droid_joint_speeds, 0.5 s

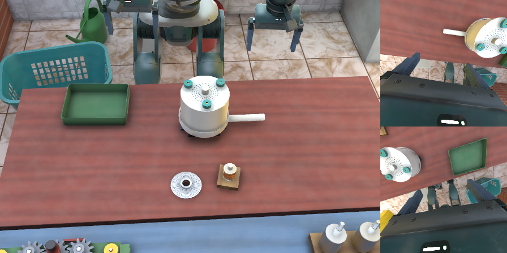R joints 125 32 -96 100 -59 97 -112, 402 -107 322, 0 0 -100, 0 -100 0, 110. L joints -27 133 39 109 127 -82 40, 402 269 281, 0 0 -100, 0 -100 0, 110. Torso joints 354. Base. Camera 1314 71 1053, -62 -1 -78, -4 100 1

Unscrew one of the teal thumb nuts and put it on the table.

[0.00, 0.01, 0.00, 0.01, 0.00, 0.00, 0.01, 0.00, 0.01, 0.00, 0.00, 0.01, 0.00, 0.00, 0.01, 0.00, 0.000, 0.183, 0.134, -0.109]
